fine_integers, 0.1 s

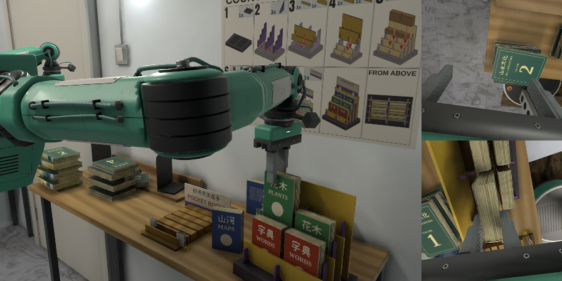R 487 -547 1020, 0 0 -100, -100 8 0, 24. L 442 490 1096, 1 0 -100, 0 -100 0, 110. Base. Camera -147 -945 1283, 70 67 -24, 69 -73 -1
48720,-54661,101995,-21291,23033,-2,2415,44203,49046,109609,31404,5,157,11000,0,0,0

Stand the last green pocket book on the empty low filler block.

48655,-54591,101085,-21275,23006,111,1819,44191,49067,109581,31408,5,150,11000,14,-8,0
